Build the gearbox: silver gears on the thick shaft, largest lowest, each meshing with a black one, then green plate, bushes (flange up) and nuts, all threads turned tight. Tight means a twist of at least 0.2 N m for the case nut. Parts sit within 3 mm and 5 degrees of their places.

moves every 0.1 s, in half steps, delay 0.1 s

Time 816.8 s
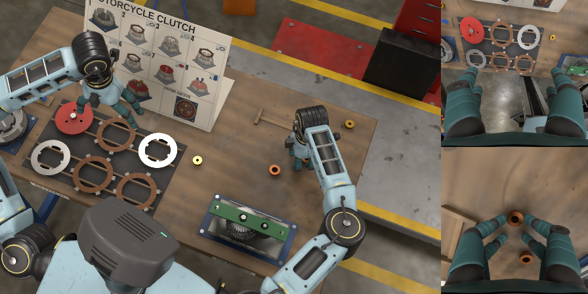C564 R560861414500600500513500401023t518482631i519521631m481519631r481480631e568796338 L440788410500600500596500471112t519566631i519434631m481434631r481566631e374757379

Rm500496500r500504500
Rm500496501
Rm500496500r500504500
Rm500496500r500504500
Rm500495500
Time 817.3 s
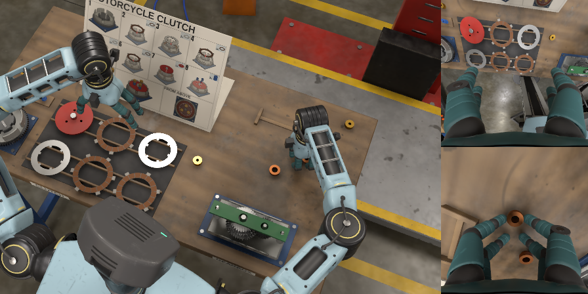C564 R560861414500600500513500401025t518480631i519522631m481515631r481485631e568796338 L440788410500600500596500471112t519566631i519434631m481434631r481566631e374757379

Rm500495500r500504500
Rm500495500r500504500
Rm500495500
Rm500495500r500504500
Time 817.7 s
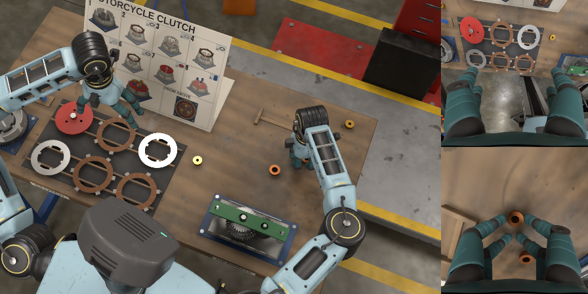C564 R560861414500600500513500401025t518480631i519522631m481509631r481489631e568796338 L440788410500600500596500471112t519566631i519434631m481434631r481566631e374757379

Rm500496500r500504500
hold
Rr500504500
Rt500503499i500497499m500496498r500503499
Rt500506498i500492498m500491495r500508496
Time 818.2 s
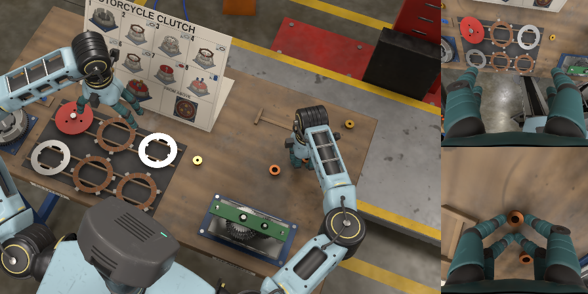C564 R560861414500600500513500401025t518480631i519522631m481506632r481492631e568796338 L440788410500600500596500471112t519566631i519434631m481434631r481566631e374757379

Rt500505500i500496500m500498499r500503500
Rt500501500i500498500m500496499r500504499
Rt500503499i500493498m500491496r500508496
Rt500507497i500487496m500486493r500513493
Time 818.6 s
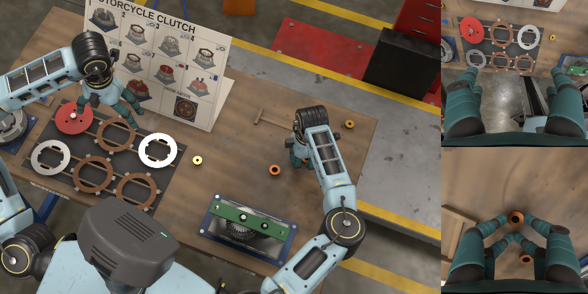C564 R560861414500600500513500401023t518482631i519521631m481506631r481493632e568796338 L440788410500600500596500471112t519566631i519434631m481434631r481566631e374757379

Rm500486493r500513493
Rt500508497m500486493r500514494
Ri500488496
R498494497
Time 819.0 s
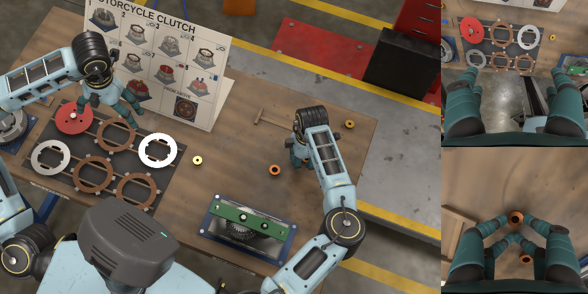C564 R560861414500600500513500401021t518483630i519520631m481505631r481494631e568796338 L440788410500600500596500471112t519566631i519434631m481434631r481566631e374757379

R497478492500502500500t500507498
R492458486500504500500
R479446464500510500500
R462444436500518500500
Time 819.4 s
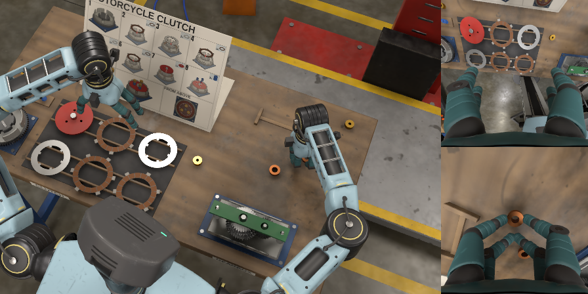C564 R559858414500600500512500401021t518483630i519520631m481505631r481494631e569794338 L440788410500600500596500471112t519566631i519434631m481434631r481566631e374757379

R447450412500524500500e545474443
R441456400498528501500
R438464392498530501500
R436466393497530502500
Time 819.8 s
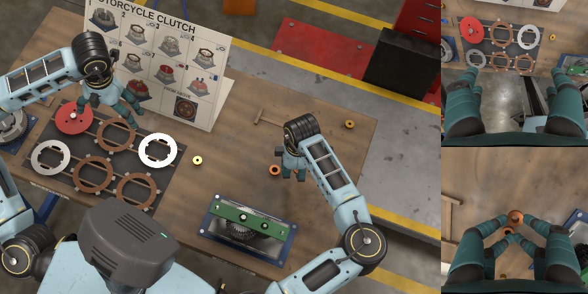C564 R552849401501600501500501400021t518483630i519520631m481505631r481494631e576790328 L440788410500600500596500471112t519566631i519434631m481434631r481566631e374757379

R436466393497530502500
R436466393497530502500
R435466392497530502500
R436466393497530502500
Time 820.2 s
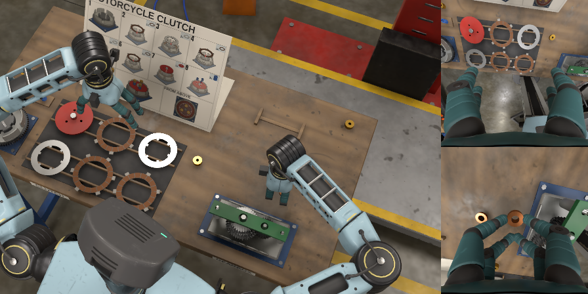C564 R541843384501600501483502402021t518483630i519520631m481505631r481494631e582788318 L440788410500600500596500471112t519566631i519434631m481434631r481566631e374757379

R443468403497526502500
R451474417497524502500
R463482438497518502500
R474488457498512501500
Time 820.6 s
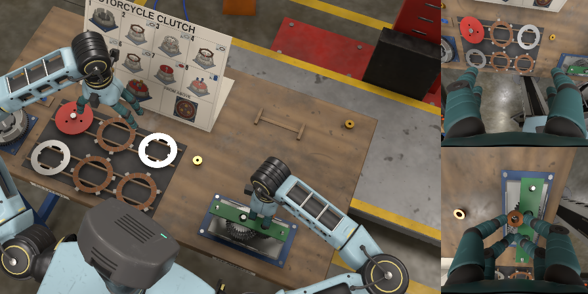C564 R530838366500600501465501406021t518483630i519520631m481505631r481494631e584787312 L440788410500600500596500471112t519566631i519434631m481434631r481566631e374757379

R485492476
R493496487497502500500
hold
hold
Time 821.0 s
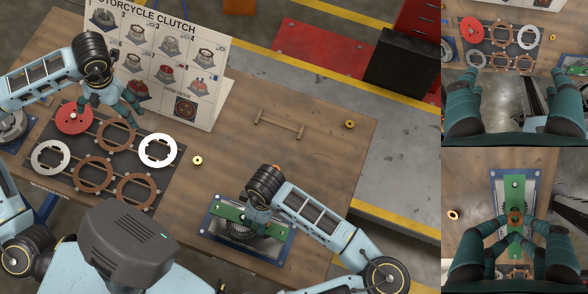C564 R528836362500600501462501408021t518483630i519520631m481505631r481494631e584787311 L440788410500600500596500471112t519566631i519434631m481434631r481566631e374757379

hold
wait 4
R497498500
hold
hold
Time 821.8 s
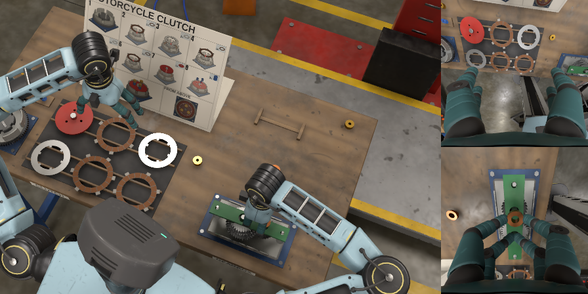C564 R528836362500600500462500408021t518483630i519520631m481505631r481494631e584787311 L440788410500600500596500471112t519566631i519434631m481434631r481566631e374757379

hold
R500510500
R503520500
R502528499
R502528499
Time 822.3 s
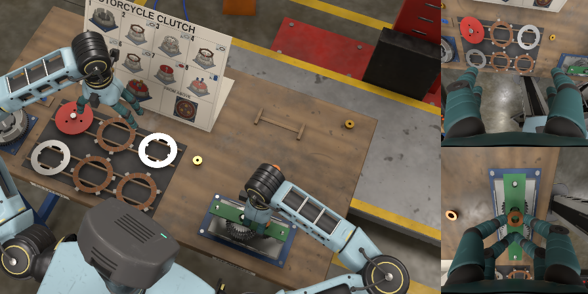C564 R528838362500600500462500408021t518483630i519520631m481505631r481494631e584787311 L440788410500600500596500471112t519566631i519434631m481434631r481566631e374757379

R499524498
R499522498
R499516498
Rt500505498i500490496m500489495r500510495
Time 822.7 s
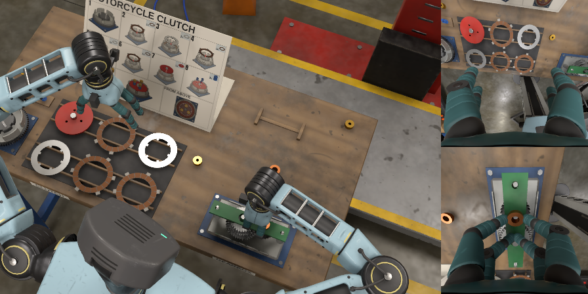C564 R528842362500600500462500408021t518483630i519520631m481505631r481494631e584789311 L440788410500600500596500471112t519566631i519434631m481434631r481566631e374757379

R500510500500500500500t500502500i500497499m500496499r500503499
Rt500499500i500501500m500501500r500499500
R500510500t500497500i500503500m500504500r500497500
Rt500495500i500505500m500506500r500495500
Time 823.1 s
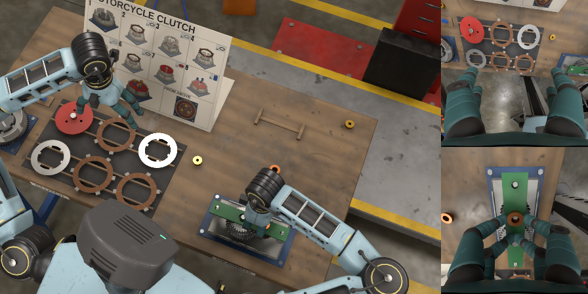C564 R528842362500600501462500408022t518482631i519521631m481505631r481493631e584789311 L440788410500600500596500471112t519566631i519434631m481434631r481566631e374757380

Rt500489500i500511500m500523500r500481500
Rt500493500i500509500m500526500r500478501
Rt500498500i500503500m500528500r500476501
Ri500496501m500524501r500479502
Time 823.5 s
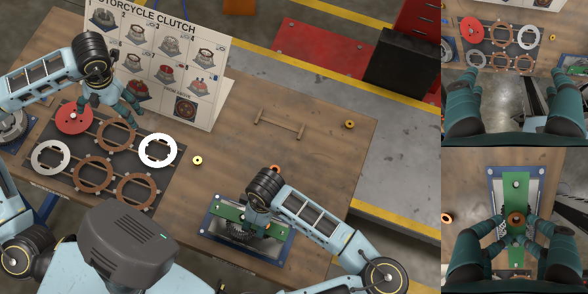C564 R528843363500600501462500408036t518475631i519527631m481511629r481489629e584789311 L440788410500600500596500471112t519566631i519434631m481434631r481566631e374757380

Ri500495500m500513501r500495500
Rm500497502r500503501
Ri500497500m500491502
Rm500490501
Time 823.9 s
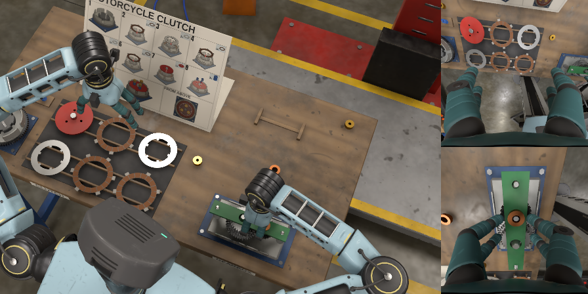C564 R528844362500600500462500408035t518475631i519527631m481535630r481470631e584789311 L440788410500600500596500471112t519566631i519434631m481434631r481566631e374757379

R499500498
R499504496r500501500
R498508494r500501500
hold
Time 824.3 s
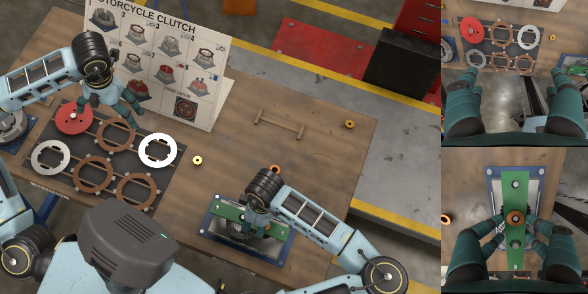C564 R528844362500600500462500408034t518475631i519526631m481526631r481474631e584789311 L440788410500600500596500471112t519566631i519434631m481434631r481566631e374757379

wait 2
Rt500499501i500494500m500495500r500506500
Rt500499500
Rt500501500i500499500m500499500r500501500
Rt500504499i500495498m500495498r500506498
Rt500508498i500490496m500490497r500512496
